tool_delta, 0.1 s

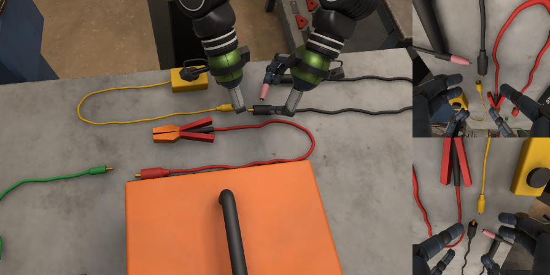R 68 539 338, 18 98 6, -32 0 95, 52, tips 0 -35 132, 12 34 134, -12 34 134. L 160 537 333, -36 93 2, -5 1 -100, 58, tips 0 38 137, 12 -37 138, -12 -37 138. Base. Camera 617, 3 92 39, 100 -3 0

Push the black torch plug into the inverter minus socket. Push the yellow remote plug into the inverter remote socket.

R507502523502500510492t500505497i500495497m500495497 L505499521500500500493t500495493i500504493m500504493 B500500500
